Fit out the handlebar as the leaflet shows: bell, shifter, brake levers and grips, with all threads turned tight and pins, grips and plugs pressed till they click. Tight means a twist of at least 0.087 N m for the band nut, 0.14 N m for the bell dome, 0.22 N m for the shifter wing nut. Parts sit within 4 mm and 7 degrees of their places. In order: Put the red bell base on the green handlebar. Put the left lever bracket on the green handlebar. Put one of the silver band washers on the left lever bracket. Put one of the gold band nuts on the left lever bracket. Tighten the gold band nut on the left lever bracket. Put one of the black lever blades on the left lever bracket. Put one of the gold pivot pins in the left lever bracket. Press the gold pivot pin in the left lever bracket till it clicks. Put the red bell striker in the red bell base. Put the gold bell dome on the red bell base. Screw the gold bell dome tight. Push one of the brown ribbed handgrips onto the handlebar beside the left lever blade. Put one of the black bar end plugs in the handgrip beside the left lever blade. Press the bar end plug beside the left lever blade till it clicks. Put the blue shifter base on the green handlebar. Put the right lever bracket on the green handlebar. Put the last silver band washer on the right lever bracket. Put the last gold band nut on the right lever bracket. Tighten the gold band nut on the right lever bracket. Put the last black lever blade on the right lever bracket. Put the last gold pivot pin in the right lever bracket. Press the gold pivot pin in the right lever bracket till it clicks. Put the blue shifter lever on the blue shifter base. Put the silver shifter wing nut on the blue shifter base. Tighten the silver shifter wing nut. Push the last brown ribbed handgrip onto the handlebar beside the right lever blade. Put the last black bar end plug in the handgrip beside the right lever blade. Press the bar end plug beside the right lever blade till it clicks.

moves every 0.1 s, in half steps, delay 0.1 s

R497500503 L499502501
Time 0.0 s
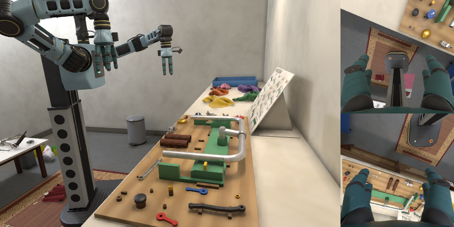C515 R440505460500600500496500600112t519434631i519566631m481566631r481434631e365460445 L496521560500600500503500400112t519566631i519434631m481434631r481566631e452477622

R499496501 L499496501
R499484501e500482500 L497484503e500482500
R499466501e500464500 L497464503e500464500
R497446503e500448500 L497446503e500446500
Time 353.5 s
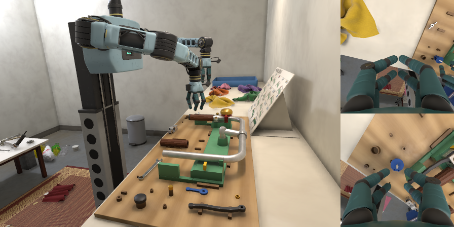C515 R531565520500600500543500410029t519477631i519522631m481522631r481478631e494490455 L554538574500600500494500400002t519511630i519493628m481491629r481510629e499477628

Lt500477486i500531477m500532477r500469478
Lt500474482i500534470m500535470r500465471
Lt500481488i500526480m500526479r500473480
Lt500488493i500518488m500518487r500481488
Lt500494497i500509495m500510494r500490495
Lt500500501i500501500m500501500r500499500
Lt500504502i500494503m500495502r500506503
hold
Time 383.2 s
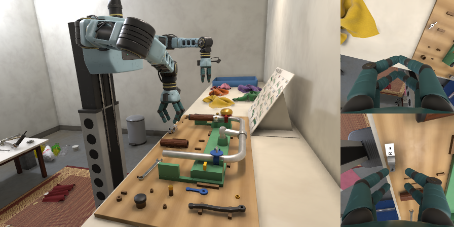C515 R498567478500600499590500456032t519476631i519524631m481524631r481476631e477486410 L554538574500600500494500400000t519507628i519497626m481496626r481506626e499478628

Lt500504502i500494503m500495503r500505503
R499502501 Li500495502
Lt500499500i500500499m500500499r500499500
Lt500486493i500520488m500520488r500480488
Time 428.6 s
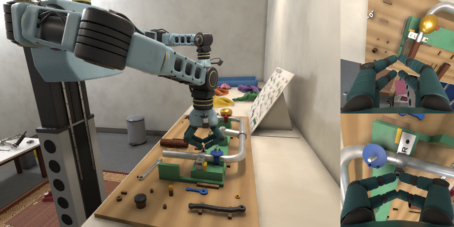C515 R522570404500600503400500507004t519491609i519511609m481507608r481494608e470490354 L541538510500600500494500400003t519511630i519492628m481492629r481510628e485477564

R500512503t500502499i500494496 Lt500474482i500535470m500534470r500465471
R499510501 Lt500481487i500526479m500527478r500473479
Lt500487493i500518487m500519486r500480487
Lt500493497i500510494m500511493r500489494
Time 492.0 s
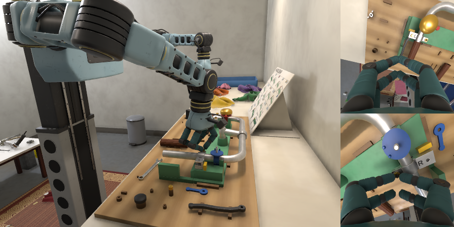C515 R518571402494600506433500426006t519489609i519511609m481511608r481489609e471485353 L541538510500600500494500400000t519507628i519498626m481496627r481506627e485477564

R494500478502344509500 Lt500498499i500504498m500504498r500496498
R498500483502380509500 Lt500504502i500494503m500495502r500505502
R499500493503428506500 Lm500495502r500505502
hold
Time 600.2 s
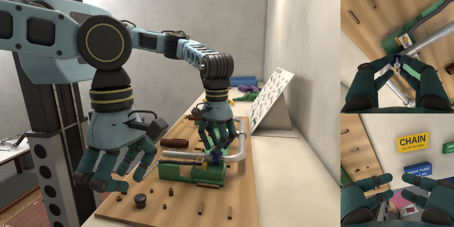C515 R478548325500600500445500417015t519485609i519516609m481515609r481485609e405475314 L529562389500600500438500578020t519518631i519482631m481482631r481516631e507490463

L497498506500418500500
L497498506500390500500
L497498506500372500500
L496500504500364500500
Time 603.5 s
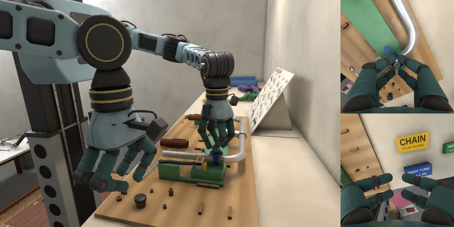C515 R478548325500600500445500417015t519485609i519516609m481515609r481485609e405475314 L529561389500600501560501420001t519507632i519490632m481489631r481509631e506493463

Lm500504500r500500499
Lt500495498i500507497m500503498r500496498
Lt500489496i500514494m500510495r500488494
Lt500486494i500520490m500516491r500481490
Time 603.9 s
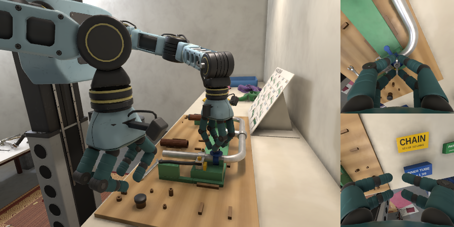C515 R478548325500600500445500417015t519485609i519516609m481515609r481485609e405475314 L529561389500600501560501420000t519507631i519491632m481491631r481508631e506493463

Lt500486494i500522489m500517491r500480490
L497500506499502499500m500517491
L497500506499522499500
L497500506500546500500
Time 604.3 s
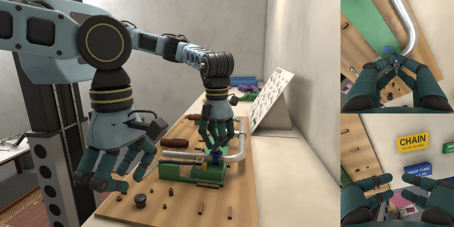C515 R478548325500600500445500417015t519485609i519516609m481515609r481485609e405475314 L529561389500600500560500420000t519505631i519491632m481492630r481506631e506493464

L496500504500582500500
L496500504500610500500
L496502504500630500500
L496502504499640501500
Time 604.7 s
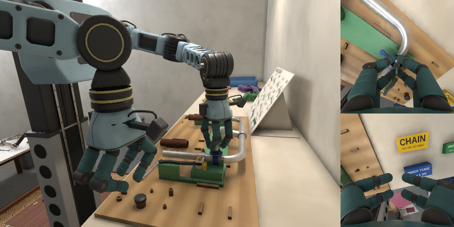C515 R478548325500600500445500417015t519485609i519516609m481515609r481485609e405475314 L529561389500600501519500402000t519505631i519491632m481492630r481506631e506493464

L497500506499644501500
L497500506499644501500
L497502506499644501500
L495502507499644499500
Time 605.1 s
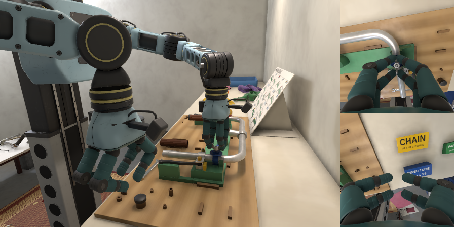C515 R478548325500600500445500417015t519485609i519516609m481515609r481485609e405475314 L529561389500600500445500417000t519505631i519491632m481492630r481506631e507492463

L495502507499646499500
L497502506500646500500
L497502506500644500500
L498502507500644500500
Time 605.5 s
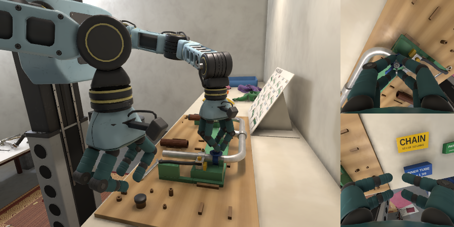C515 R478548325500600500445500417015t519485609i519516609m481515609r481485609e405475314 L529561389500600500402500481000t519505631i519491632m481492630r481506631e507491464

L498502507500644500500
L498502507500642500500
L498502507500624500500
L498502507500598500500
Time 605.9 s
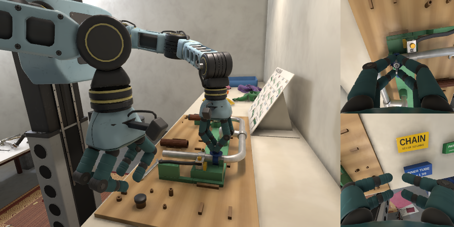C515 R478548325500600500445500417015t519485609i519516609m481515609r481485609e405475314 L529561389500600500417500555000t519505631i519491632m481492630r481506631e507490464

L498502507500562500500
L500500506500534500500
hold
hold
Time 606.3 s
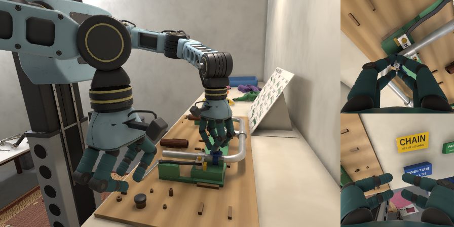C515 R478548325500600500445500417015t519485609i519516609m481515609r481485609e405475314 L529561390500600499441500581000t519505631i519491632m481492630r481506631e507490464

hold
hold
L498502504500498500500t500491496i500517492m500513494r500486493
L498502504500496500500t500497499i500506498m500505498r500495498
Lt500501500i500499500m500499500r500501500
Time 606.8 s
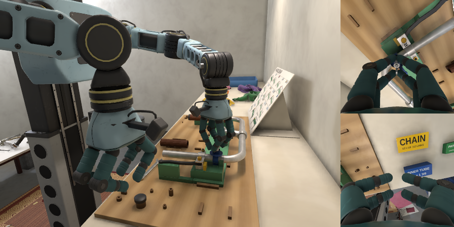C515 R478548325500600500445500417015t519485609i519516609m481515609r481485609e405475314 L529561389499600500442500581000t519505631i519491632m481491630r481506631e507490464

L497502506501496499500t500503500i500497500m500497500r500503500
L497502506501496499500t500505500i500495500m500495500r500505500
L497502506500492500500t500517500i500486499m500484500r500516500
L498500504500476500500t500514500i500489499m500487500r500513500
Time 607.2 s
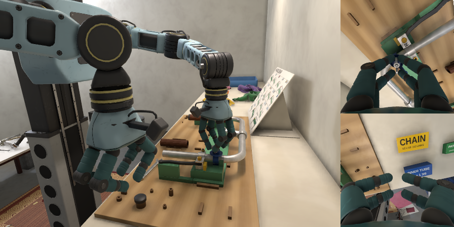C515 R478548325500600500445500417015t519485609i519516609m481515609r481485609e405475314 L529561390500600500440500580008t519510631i519486632m481487631r481511631e507490464

L498500504500452500500i500493499m500493500
L497500503500420500500m500499500
L496500504500390500500i500500499r500501500
L496500504500372500500i500501500
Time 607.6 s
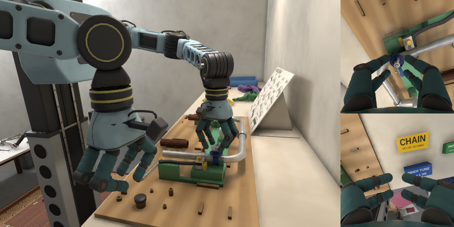C515 R478548325500600500445500417015t519485609i519516609m481515609r481485609e405475314 L529561389499600500420500559029t519522631i519477631m481477631r481522631e507490464

L497500506500364500500
L498500504500360500500
L498500504501358499500
L497500503501358499500e484510479
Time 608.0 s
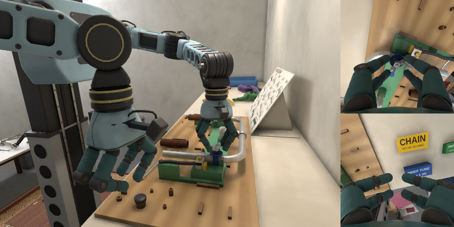C515 R478548325500600500445500417015t519485609i519516609m481515609r481485609e405475314 L529561389499600500401499490028t519522631i519478631m481478631r481522631e507490464

L497500503501358499500
L498500504500358500500
L500502506500358500500
L500502506500358500500
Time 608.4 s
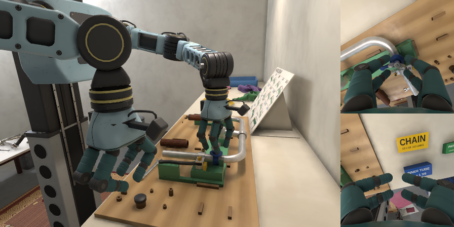C515 R478548325500600500445500417015t519485609i519516609m481515609r481485609e405475314 L529561389500600500436500423028t519522631i519478631m481478631r481522631e507492463

L498500504501358499500
L498500504501358499500
L498500504501362499500
L498500507500380500500
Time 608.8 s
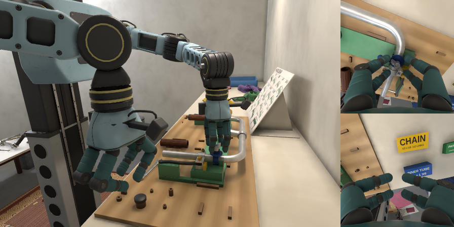C515 R478548325500600500445500417015t519485609i519516609m481515609r481485609e405475314 L529561389500600500509500400028t519522631i519478631m481478631r481522631e506493463

L497500506500404500500
L497500506500438500500
hold
hold
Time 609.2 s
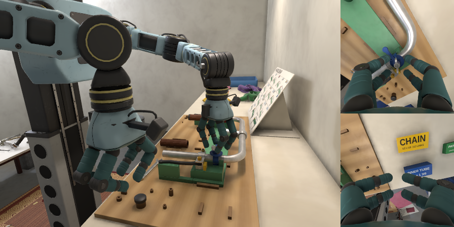C515 R478548325500600500445500417015t519485609i519516609m481515609r481485609e405475314 L529561389500600500556500417028t519522631i519478631m481478631r481522631e506493464

hold
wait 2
Lt500494500i500505500m500505500r500495500
hold
Lt500494500i500505500m500505500r500495500
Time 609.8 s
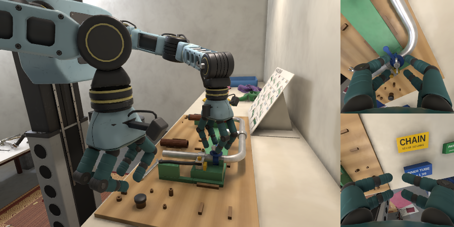C515 R478548325500600500445500417015t519485609i519516609m481515609r481485609e405475314 L529561389500600500558500419026t519521631i519479631m481479631r481521631e506493463

Lt500494500i500505500m500505500r500495500
Lt500494500i500505500m500505500r500495500
Lt500494500i500505500m500505500r500495500
Lt500494500i500505500m500505500r500495500
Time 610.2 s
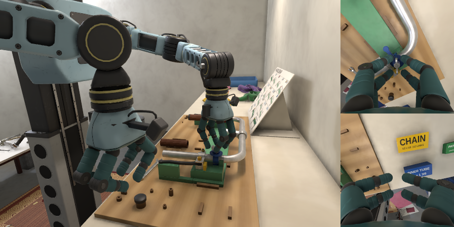C515 R478548325500600500445500417015t519485609i519516609m481515609r481485609e405475314 L529561389500600500558500419011t519513631i519485631m481485631r481515631e506493463

Lt500494500i500505500m500505500r500495500
Lt500495500i500505500m500505500r500495500
Lt500499500i500501500m500505500r500495500
Lm500505500r500499500
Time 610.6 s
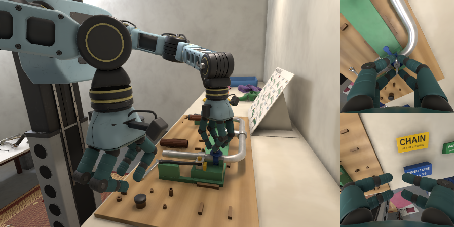C515 R478548325500600500445500417015t519485609i519516609m481515609r481485609e405475314 L529561389500600500558500419001t519507632i519489632m481490631r481510631e506493463

Lt500495497i500507497m500504498r500495497
Lt500490496i500514494m500510495r500488494
Lt500486493i500520490m500517490r500481490
L497500506500502500500t500486493i500521489m500518490r500481490
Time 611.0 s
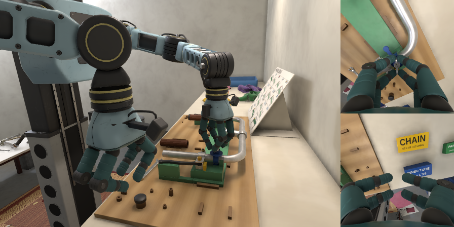C515 R478548325500600500445500417015t519485609i519516609m481515609r481485609e405475314 L529561389500600500558500419000t519506631i519490631m481492631r481508631e506493463

L497500506500520500500
L497500506499546499500
L497500506499582499500
L497500506499610499500
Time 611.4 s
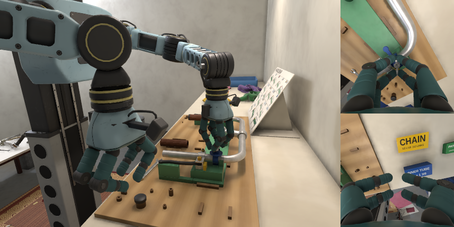C515 R478548325500600500445500417015t519485609i519516609m481515609r481485609e405475314 L529561389500600500551500414000t519505631i519491631m481493630r481508631e506493463

L496500504500630500500
L496500504500638500500
L496500504500642500500
L497500506499642501500
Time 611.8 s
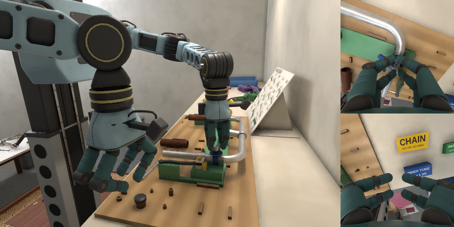C515 R478548325500600500445500417015t519485609i519516609m481515609r481485609e405475314 L529561389500600500489500401000t519505631i519491631m481493630r481508631e506492464

L497500506499644501500
L497500506499644501500
L497502506499644499500
L497502506499644499500
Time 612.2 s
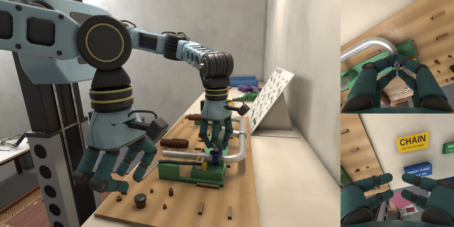C515 R478548325500600500445500417015t519485609i519516609m481515609r481485609e405475314 L529561389500600500422500437000t519505631i519491631m481493630r481508631e507491464

L497500506500644500500
L498500507500644500500
L498502507500642500500
L498502507500640500500
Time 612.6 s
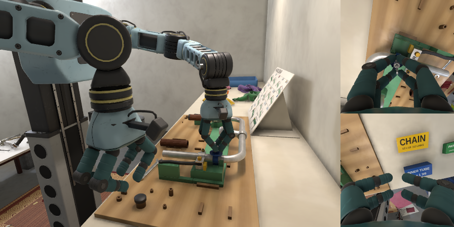C515 R478548325500600500445500417015t519485609i519516609m481515609r481485609e405475314 L529561389500600500401500511000t519505631i519491631m481493630r481508631e507490464

L498500507500622500500
L498500507500598500500
L498500507500562500500
hold
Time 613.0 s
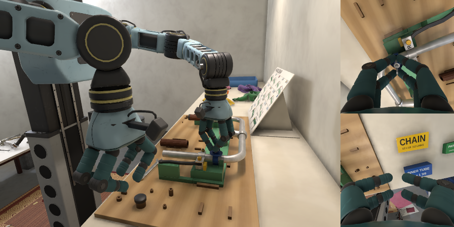C515 R478548325500600500445500417015t519485609i519516609m481515609r481485609e405475314 L529561389500600500430500572000t519505631i519491631m481493630r481508631e507490464

hold
hold
hold
hold
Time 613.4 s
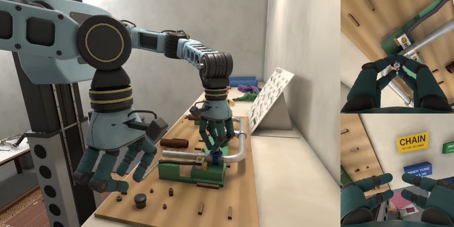C515 R478548325500600500445500417015t519485609i519516609m481515609r481485609e405475314 L529561390500600500441500581000t519505631i519491631m481493630r481508631e507490464

Lt500491496i500516493m500513493r500486493
L498500504500498500500t500497499i500506498m500505498r500495498
Lt500501500i500499500m500499500r500501500
L498502504500496500500t500503500i500497500m500497500r500503500
Lt500505500i500495500m500495500r500505500
L497502506500492500500t500517499i500485499m500485499r500515499
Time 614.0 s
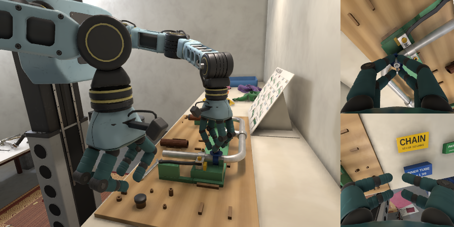C515 R478548325500600500445500417015t519485609i519516609m481515609r481485609e405475314 L529561390500600500440500580004t519508631i519488632m481490631r481510631e507490464

L497500506500476500500t500514500i500489499m500488500r500511500
L496500504500452500500i500494499
L496500504500420500500i500499500
L497500503500390500500
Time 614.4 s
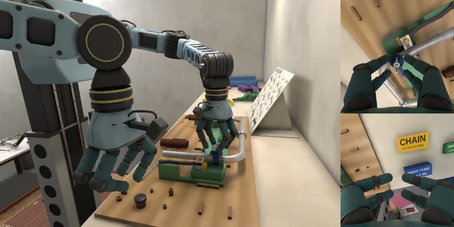C515 R478548325500600500445500417015t519485609i519516609m481515609r481485609e405475314 L529561390500600500428500570028t519522631i519477631m481479631r481521631e507490464

L497500503500372500500
L498500504500364500500
L498500504500360500500e487512482
L498500504501358499500
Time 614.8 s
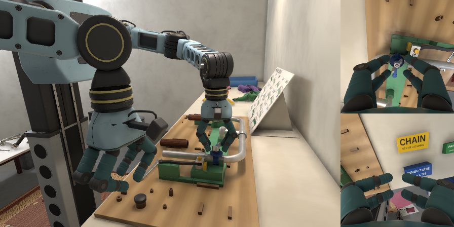C515 R478548325500600500445500417015t519485609i519516609m481515609r481485609e405475314 L529561389500600500400500509029t519522631i519477631m481478631r481522631e507490464

L498502504501358499500
L496502504501358499500
L497502506500358500500
L498500504500358500500
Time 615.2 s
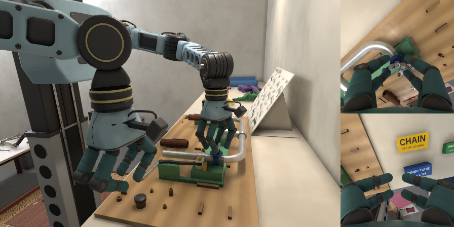C515 R478548325500600500445500417015t519485609i519516609m481515609r481485609e405475314 L529561389500600500423500436029t519522631i519477631m481478631r481522631e507492464

L498500504500358500500
L498500504500358500500
L498500504501358499500
L500500506501362499500
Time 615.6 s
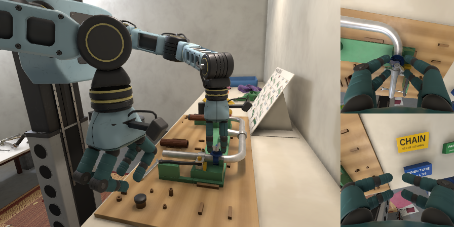C515 R478548325500600500445500417015t519485609i519516609m481515609r481485609e405475314 L529561389500600500490500401029t519522631i519477631m481478631r481522631e506493464

L497500506500380500500
L497500506500404500500
L497500506500438500500
hold
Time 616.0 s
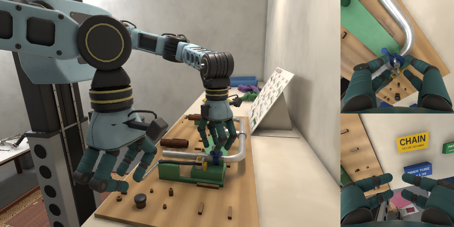C515 R478548325500600500445500417015t519485609i519516609m481515609r481485609e405475314 L529561389500600500551500414029t519522631i519477631m481478631r481522631e506493464

hold
hold
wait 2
Lt500495500i500505500m500504500r500495500
hold
